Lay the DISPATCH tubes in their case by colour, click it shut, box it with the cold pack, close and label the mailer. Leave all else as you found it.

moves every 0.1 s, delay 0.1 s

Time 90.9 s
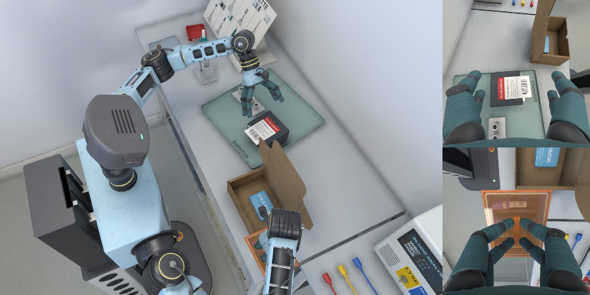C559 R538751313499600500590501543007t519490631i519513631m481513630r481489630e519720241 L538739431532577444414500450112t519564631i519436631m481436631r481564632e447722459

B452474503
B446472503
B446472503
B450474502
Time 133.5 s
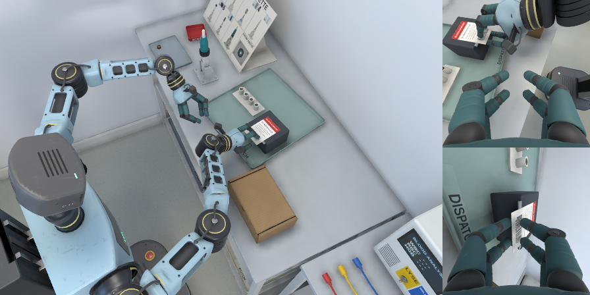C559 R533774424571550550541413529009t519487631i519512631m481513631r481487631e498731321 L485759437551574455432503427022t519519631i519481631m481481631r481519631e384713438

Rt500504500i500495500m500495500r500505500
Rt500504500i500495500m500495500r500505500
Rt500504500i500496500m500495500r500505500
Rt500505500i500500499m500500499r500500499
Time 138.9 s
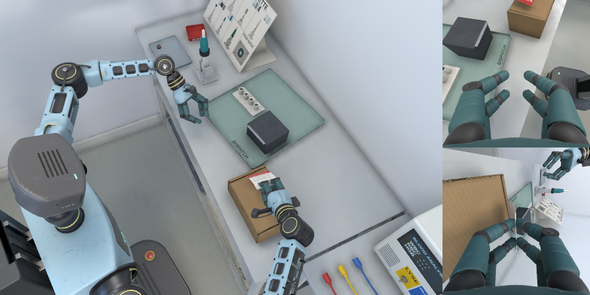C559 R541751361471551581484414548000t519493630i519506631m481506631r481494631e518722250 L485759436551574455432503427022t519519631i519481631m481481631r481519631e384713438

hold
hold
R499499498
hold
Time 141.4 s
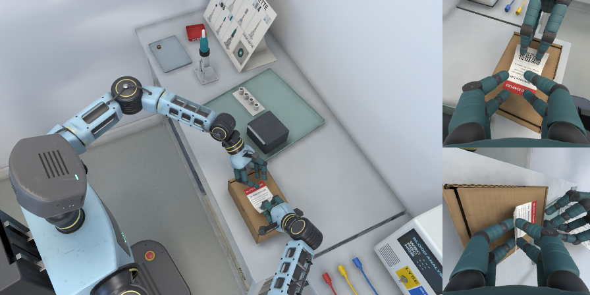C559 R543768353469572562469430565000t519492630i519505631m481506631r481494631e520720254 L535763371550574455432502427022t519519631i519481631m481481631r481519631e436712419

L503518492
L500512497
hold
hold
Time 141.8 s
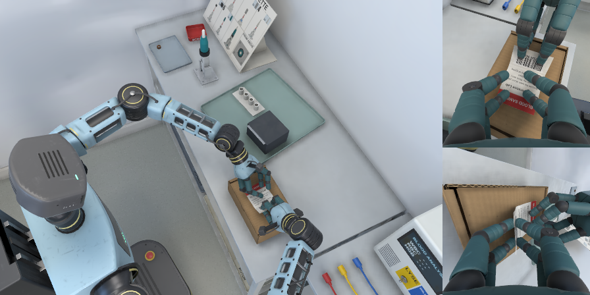C559 R543767353469572562469430565000t519492630i519505631m481506631r481494631e520720253 L537768368551574455432503427022t519519631i519481631m481481631r481519631e437714417

hold
Rt500502500i500496498m500494498r500505498 L499505500
Rt500501500i500499500m500499500r500501500 L499506500
Rt500498500i500502500m500502500r500498500
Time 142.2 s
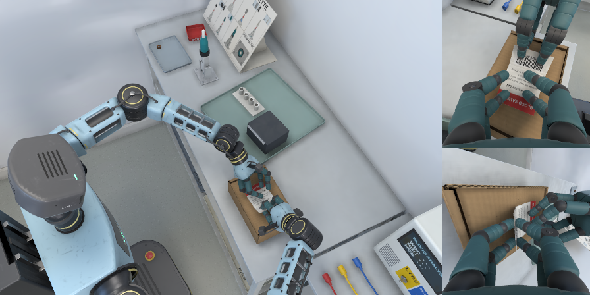C559 R543768353469572562469430565000t519492630i519505631m481507631r481494631e520720254 L537768368551573456432503427022t519519631i519481631m481481631r481519631e437714417

Rt500496500i500504500m500504500r500496500 Lm500500501
Rt500493500i500509500m500508500r500492500 Lr500500501
Rt500489500i500510500m500509500r500489500
Rt500490500i500508500r500489500
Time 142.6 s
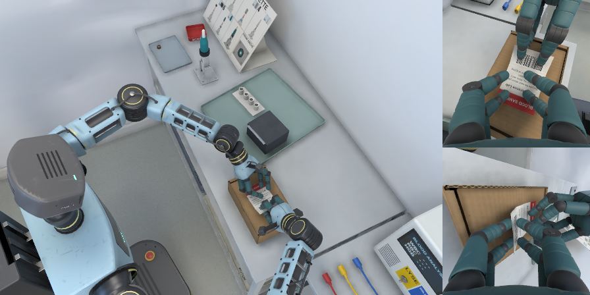C559 R543767353469572562469430565008t518487630i519511631m481512631r481488631e520720254 L537768368551573456432503427022t519519631i519481631m481481631r481519631e437714417

Rt500491501r500491500
Rm500502500
Rt500497500i500498499m500499499r500499499
R500499498499500500500t500504499i500493498m500493498r500507498
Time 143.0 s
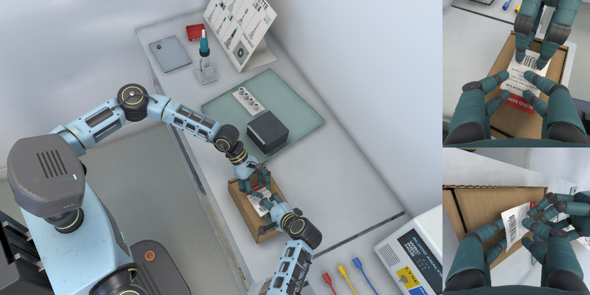C559 R543768353469572562469430565023t518477631i519517631m481517631r481479631e520720254 L537768368551573455432503427022t519519631i519481631m481481631r481519631e437714417

R501499498496500499500t500507498i500491497m500491497r500510497
R501499497492500497500r500509498
R501499497489500495500i500495499r500506499 Lr500500501
R501499497487500493500t500501500m500497500
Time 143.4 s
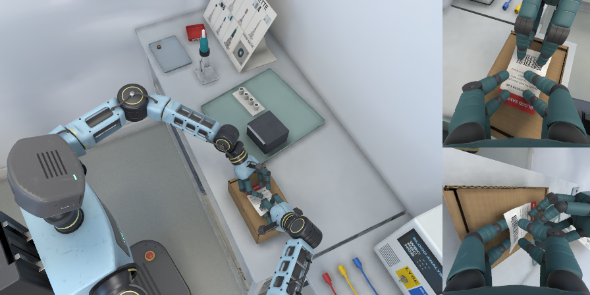C559 R543768353470575559468434568008t518484629i519509628m481509628r481488629e520719255 L537768368551573456432503427022t519519631i519481631m481481631r481519631e437714417

R502499496486500493500i500500501m500499501
R502499495486500493500t500499501m500501501r500499501
R504498492488500494500i500502501m500502501
R506497488491501495500t500497502i500510502m500511502r500491502
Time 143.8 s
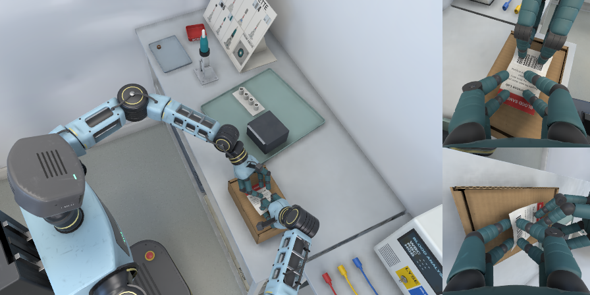C559 R543768352476585548464447576007t518485630i519508629m481509629r481490630e521716258 L537768368551573455432503427022t519519631i519481631m481481631r481519631e437715417

R508497484494501497500m500511502r500489502
R508497483m500508501r500492501
Rm500502501r500498500
R503499494m500499500
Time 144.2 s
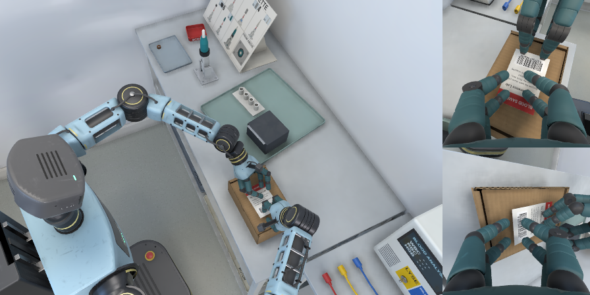C559 R545767347479588542463453580018t518482631i519517631m481519631r481481631e521715256 L537768368551573456432503427022t519519631i519481631m481481631r481519631e437714417

hold
hold
hold
hold
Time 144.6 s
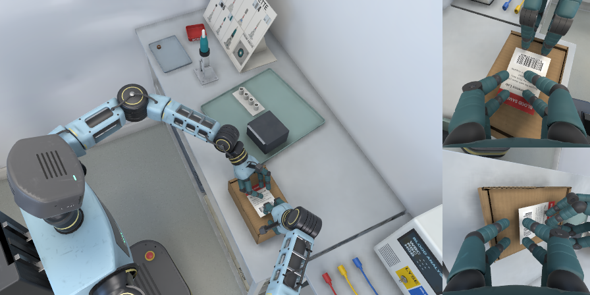C559 R546767346479588542463453580019t518482631i519517631m481518631r481482631e521715256 L537768368551573456432503427022t519519631i519481631m481481631r481519631e437715417

Lr500501501
R500500501 Lr500501500
R500500502
hold
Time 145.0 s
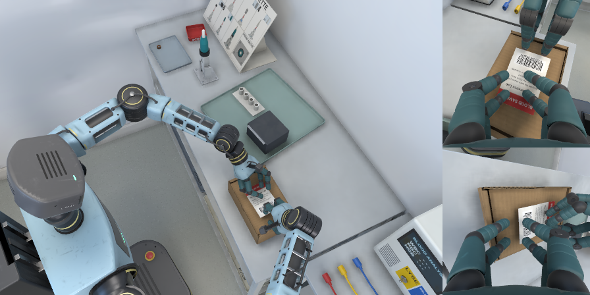C559 R546767346479588542463453580019t518482631i519517631m481518631r481482631e521715256 L537768368551573456432503427022t519519631i519481631m481481631r481519631e437715417

Lm500499501
hold
hold
hold
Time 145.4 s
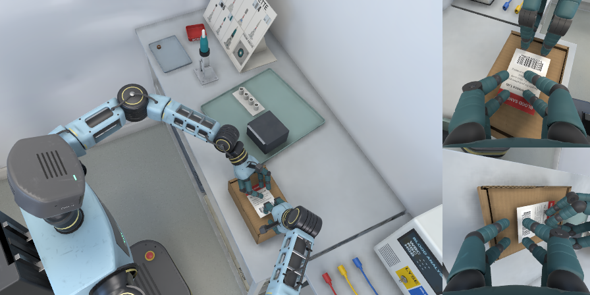C559 R546767347479588542463453580019t518482631i519517631m481518631r481482631e521715257 L537768368551573456432503426022t519519631i519481631m481481631r481519631e437714417

R501495497t501489500i500512500m500512500r500489500 L498505499m500498501
R504488491t501485500i500516500m500515500r500485500
R508479480 L499503498r500501501
R510473469i500507500
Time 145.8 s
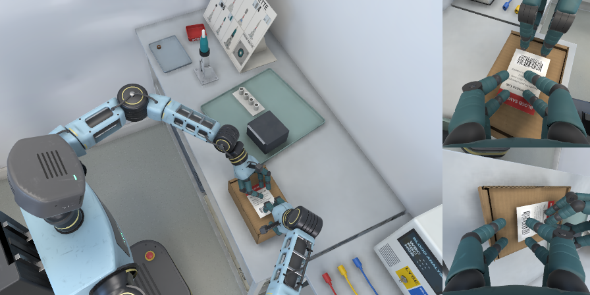C559 R547765345479588542463453580041t519471632i519528631m481528631r481472631e520714255 L537768368551573456432503426022t519519631i519481631m481481631r481519631e437714417

R512471458e491489473 L500502496
R513471450 L501502493
R513474447m500501500 L504502487
R512477450 L507502482e511497488
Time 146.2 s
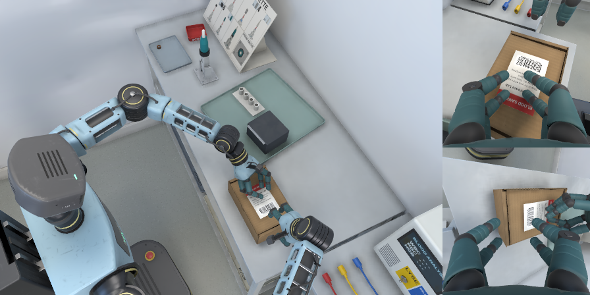C559 R550757333479588542463453580049t519467631i519532631m481533631r481467631e517711245 L537768367551574456432503427022t519519631i519481631m481481631r481519631e438714416

R509481459 L509502478e514497484
R507487470 L510502476r500503501e516498482
R504492482 L511502475e516501481
L511502475r500505501e515502481
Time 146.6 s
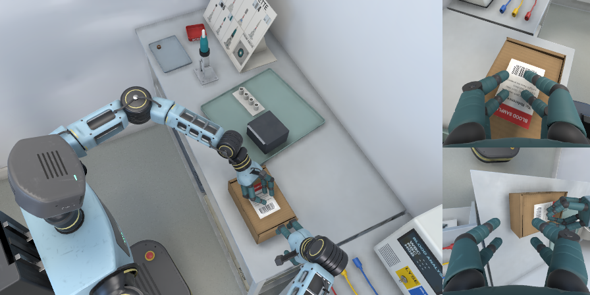C559 R553751320479588542463453580049t519467631i519532631m481533631r481467631e514710239 L540768361551574456432503427022t519519631i519481631m481480632r481518631e442713411

L511502475m500501500e514503480
L511502475r500501500e514504478
L510502476e513506479
L509502479
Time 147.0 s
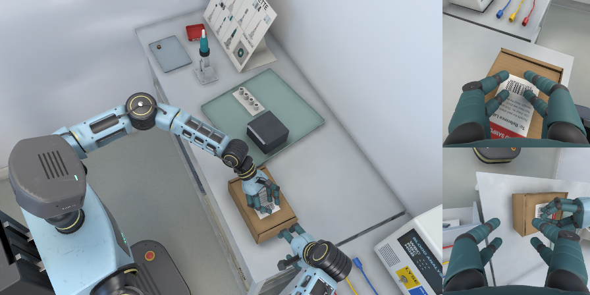C559 R554750319479588542463453580049t519467631i519532631m481533631r481467631e514710239 L544768353551574456432503427022t519519631i519481631m481481631r481520631e446713405

L505502485
hold
Lr500499500
hold
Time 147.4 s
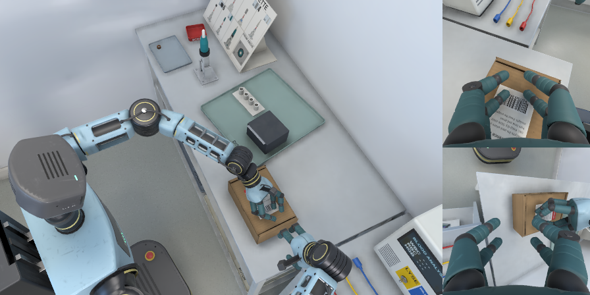C559 R554750318479588542463453580049t519467631i519532631m481533631r481467631e514710239 L546768349551574456432503427022t519519631i519481631m481481631r481520631e448713402

hold
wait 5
L499494500t500511500i500488500m500487500r500512500
L497487502t500514500i500486500m500482499r500514500
R498499500 L491479513m500481499
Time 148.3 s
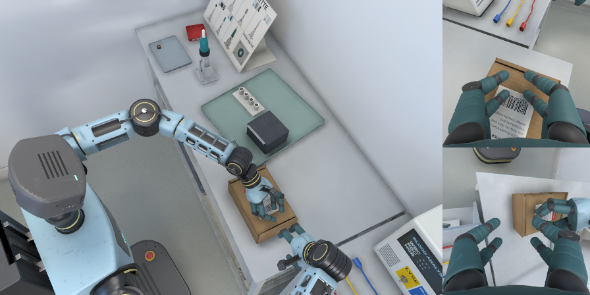C559 R554750319479588542463453580049t519467631i519532631m481533631r481467631e514710239 L546768349551574456432503427033t519525631i519476631m481476631r481524631e448713402

L481474525m500493500
L472474538m500500501
L466475546m500503501
L463477550m500502500
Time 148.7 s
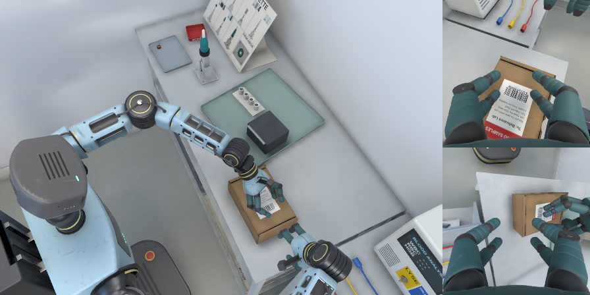C559 R554750318479588542463453580049t519467631i519532631m481533631r481467631e514710239 L541760356551574456432503426049t519533631i519467631m481465631r481533631e441708412

L463478551500500500500
L464480549
L467482545e463492528
L473485536e472495520
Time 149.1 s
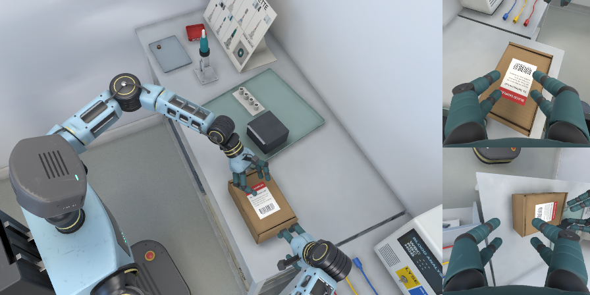C559 R554750319479588542463453580049t519467631i519532631m481533631r481467631e514710239 L530754372552573456433503426050t519533631i519467631m481467631r481533631e429706424

L480489527
L487493516
hold
hold
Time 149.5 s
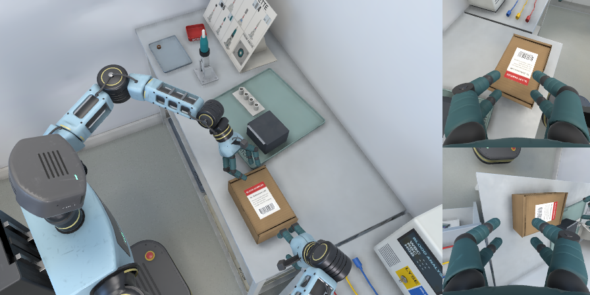C559 R554750319479588542463453580049t519467631i519532631m481533631r481467631e514710239 L525750380552573456432503426050t519533631i519467631m481467631r481533631e423705428

hold
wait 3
L498500502
hold
hold
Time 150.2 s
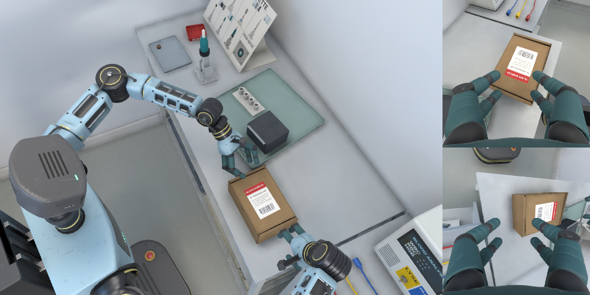C559 R554750318479588542463453580049t519467631i519532631m481533631r481467631e514710239 L524750380551574456432503426050t519533631i519467631m481467631r481533631e423705428

hold
hold
hold
hold
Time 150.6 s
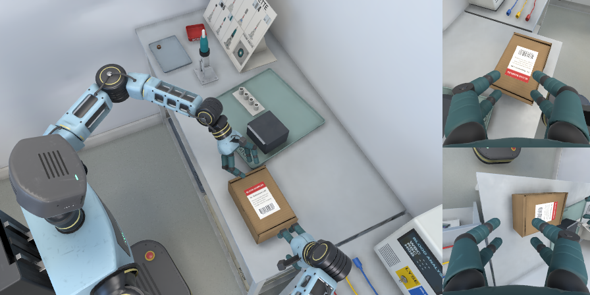C559 R554750318479588542463453580049t519467631i519532631m481533631r481467631e514710239 L524751381551574456432503426050t519533631i519467631m481467631r481533631e423705428

hold
hold
hold
hold
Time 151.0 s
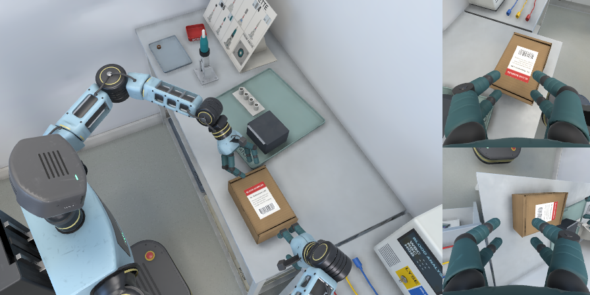C559 R554750318479588542463453580049t519467631i519532631m481533631r481467631e514710239 L524751381551574456432503426050t519533631i519467631m481467631r481533631e423705428

done
